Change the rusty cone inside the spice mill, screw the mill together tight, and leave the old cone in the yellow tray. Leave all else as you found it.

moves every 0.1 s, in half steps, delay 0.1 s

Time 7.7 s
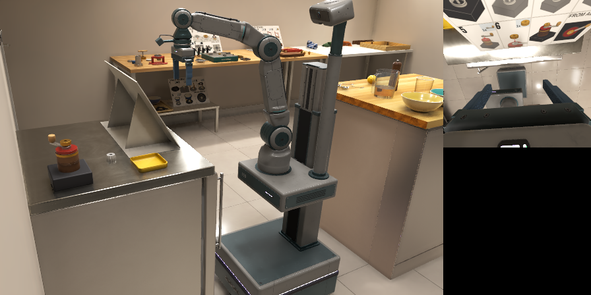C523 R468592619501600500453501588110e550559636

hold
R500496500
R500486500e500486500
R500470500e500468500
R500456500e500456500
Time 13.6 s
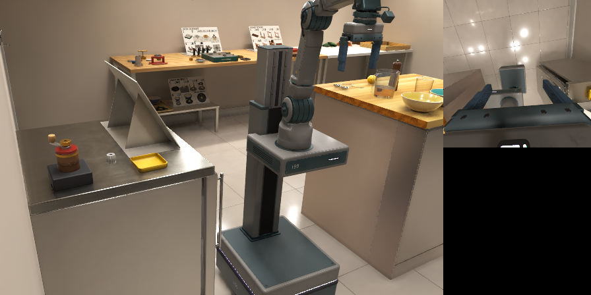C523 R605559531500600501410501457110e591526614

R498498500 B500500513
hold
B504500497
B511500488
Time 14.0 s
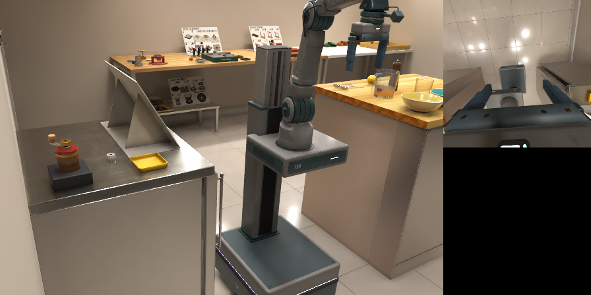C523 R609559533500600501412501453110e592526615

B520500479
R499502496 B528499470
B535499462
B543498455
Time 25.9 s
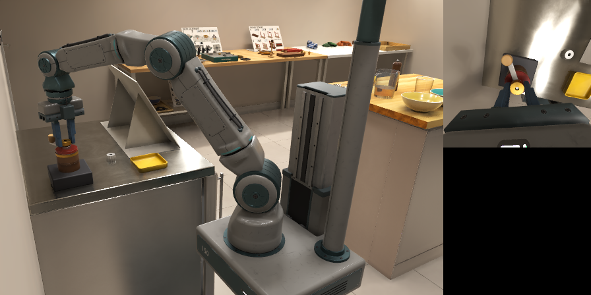C523 R393615510500600500560500580029e474542476

R502498501502386499500
R502498501501386498500
R502498501502384499500
R502498501502384499500
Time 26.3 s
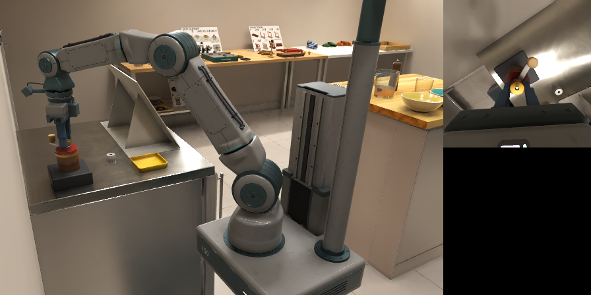C523 R393615510500600499475501597029e475542481

R502498501502386501500
R502498501502386501500e509500526
R502498501502386501500
R500498500502386501500
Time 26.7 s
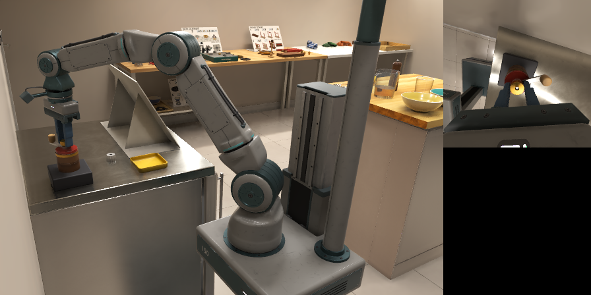C523 R393615510500600499418500557029e476542484

R500498500502386501500
R500498500502386501500
R500496500502386501500
R500496500502386501500
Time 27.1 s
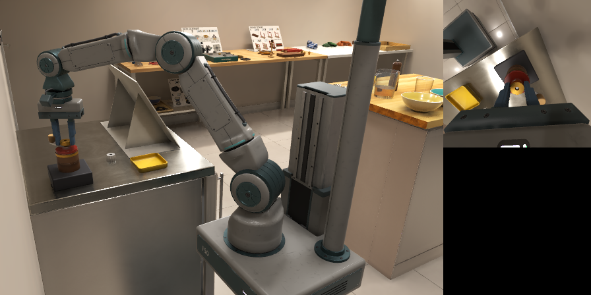C523 R393615510500600500402500481029e477543488

R499496502502386501500
R500496500502386501500
R500496500500392500500
R500496500500430500500
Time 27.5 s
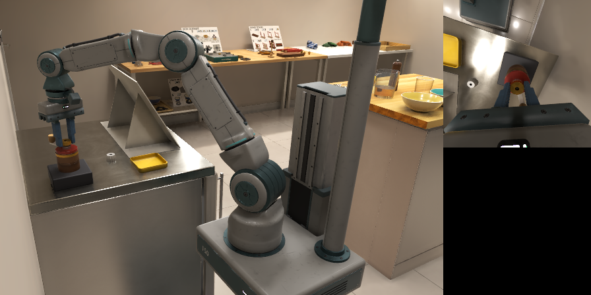C523 R393615510500600500454500411029e479544494

R500496500500472500500
hold
hold
R500496500502500501510
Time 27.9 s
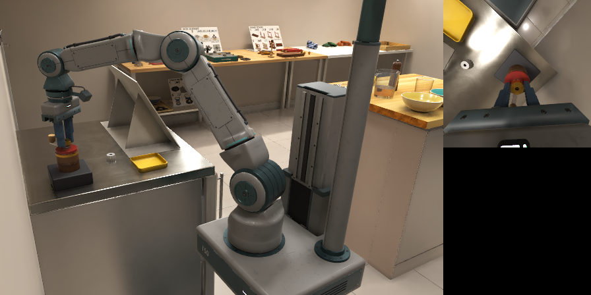C523 R393615510500600500474500404029e479544494

hold
R500496500500500500500
hold
R500502500500508500500
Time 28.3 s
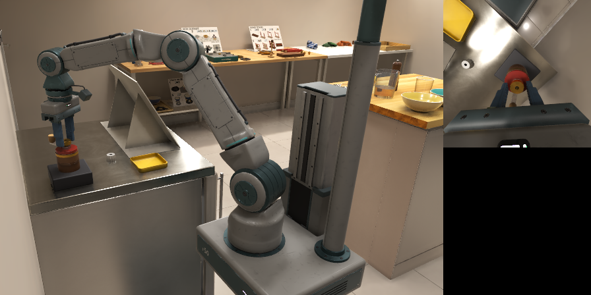C523 R393614510500600500474500403039e479544494

R500502500500544500500
R500500500500586500500
R500500500498608499500
R500500500500614500500
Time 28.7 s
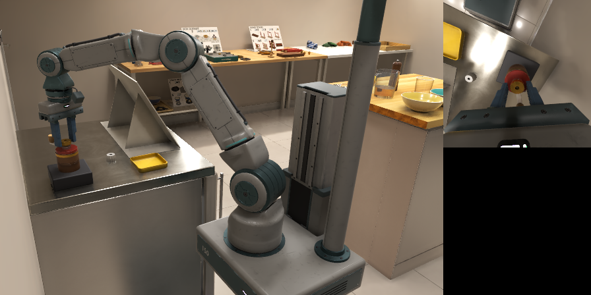C523 R393614510500600500439500421039e478544492

R500500500500614500500
R501500498499614502500
R500500500499614502500
R502500501498614499500
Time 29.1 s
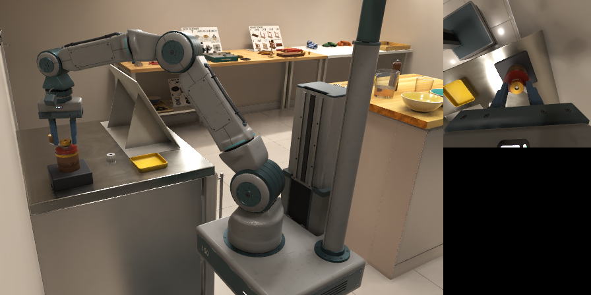C523 R393614510500600500401500489039e477543488

R500500500498614499500
R500500500500614500500
R500500500500614500500e496498486
R500500500500614500500
